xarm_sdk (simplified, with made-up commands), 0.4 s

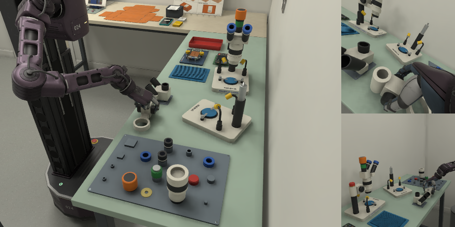R 450 -142 46, -3 29 -96, 100 9 -1, 66, tips 13 0 105, 20 79 105, 5 79 105, -8 34 49, -18 33 44. Base. Camera 794 -962 651, -23 78 -59, 96 29 0
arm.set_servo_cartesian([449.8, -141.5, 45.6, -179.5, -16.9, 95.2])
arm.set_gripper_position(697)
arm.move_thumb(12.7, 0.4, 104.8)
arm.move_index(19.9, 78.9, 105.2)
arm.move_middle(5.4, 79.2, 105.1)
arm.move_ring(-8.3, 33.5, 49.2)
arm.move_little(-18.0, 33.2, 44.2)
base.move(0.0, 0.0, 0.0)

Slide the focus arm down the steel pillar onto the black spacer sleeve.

arm.set_servo_cartesian([449.9, -141.7, 133.4, -179.7, -16.6, 93.2])
arm.set_gripper_position(539)
arm.move_thumb(14.7, 32.6, 101.6)
arm.move_index(18.8, 61.9, 105.3)
arm.move_middle(5.2, 63.4, 103.1)
arm.move_ring(-8.3, 34.5, 47.4)
arm.move_little(-18.0, 34.2, 43.4)
base.move(0.2, -0.1, 0.0)
